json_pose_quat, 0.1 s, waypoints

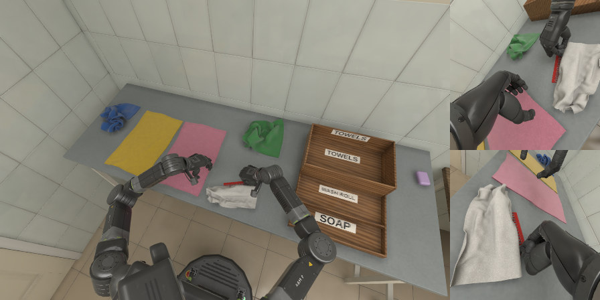R 557 -52 17, 0 1 -100, 27 96 1, 0, tips 21 44 80, 18 46 124, 6 43 75, -10 40 66, -22 39 60. L 505 145 113, 0 0 -100, -90 43 0, 50, tips 15 -14 124, 21 -79 125, 4 -79 125, -12 -80 121, -27 -81 110. Base. Camera 140 -170 1010, 48 24 -84, 35 -94 -7
{"right": {"position": [0.557, -0.052, 0.017], "rotation": [0.000, -0.135, -0.991, -0.003], "gripper": 0.000, "thumb": [0.021, 0.044, 0.080], "index": [0.018, 0.046, 0.124], "middle": [0.006, 0.043, 0.075], "ring": [-0.010, 0.040, 0.066], "little": [-0.022, 0.039, 0.060]}, "left": {"position": [0.505, 0.145, 0.113], "rotation": [0.000, 0.536, -0.844, -0.001], "gripper": 0.050, "thumb": [0.015, -0.014, 0.124], "index": [0.021, -0.079, 0.125], "middle": [0.004, -0.079, 0.125], "ring": [-0.012, -0.080, 0.121], "little": [-0.027, -0.081, 0.110]}, "base": [0.000, 0.000, 0.000]}

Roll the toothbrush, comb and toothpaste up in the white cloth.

{"right": {"position": [0.565, -0.067, 0.011], "rotation": [0.002, -0.135, -0.991, 0.001], "thumb": [0.021, 0.045, 0.080], "index": [0.017, 0.049, 0.125], "little": [-0.022, 0.038, 0.061]}, "left": {"position": [0.506, 0.144, 0.112], "gripper": 0.049, "ring": [-0.012, -0.079, 0.121]}, "base": [0.000, 0.001, 0.000]}
